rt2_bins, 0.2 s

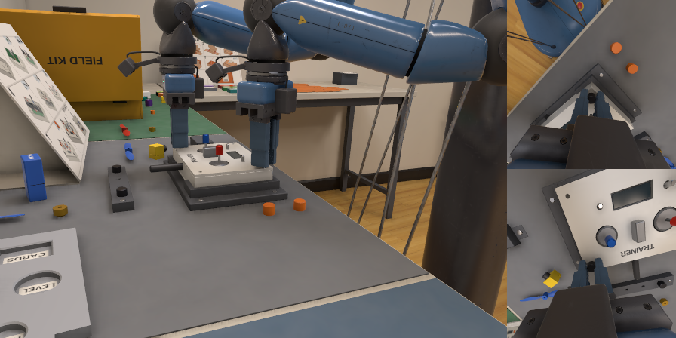R 482 -109 61, 0 0 -100, -1 100 0, 15. L 359 35 61, 0 0 -100, 74 68 0, 14. Base. Camera 543 634 238, -26 -92 -30, -96 26 3

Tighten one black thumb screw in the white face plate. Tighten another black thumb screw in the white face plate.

0 128 128 128 128 128 131 235 128 128 128 128 128 129 235 128 128 128
